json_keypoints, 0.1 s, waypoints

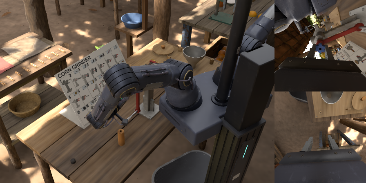R 409 -441 1151, 0 0 -100, 94 33 0, 52. L 200 333 1015, 35 -94 -1, 47 18 -87, 30. Base. Camera -682 829 1856, 66 -39 -64, -52 -86 -1
{"right": {"points": [408.8, -441.2, 1271.2, 374.9, -453.5, 1151.3, 442.3, -429.5, 1151.1]}, "left": {"points": [158.9, 445.9, 1015.3, 212.2, 337.8, 992.8, 188.8, 328.9, 1036.3]}, "base": [0.0, 0.0, 0.000]}

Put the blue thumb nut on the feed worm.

{"right": {"points": [409.4, -441.4, 1270.9, 375.5, -454.0, 1151.0, 443.0, -430.0, 1150.8]}, "left": {"points": [161.3, 440.7, 1015.3, 206.5, 329.6, 1005.9, 197.2, 326.1, 1023.3]}, "base": [-0.1, 0.7, 0.000]}
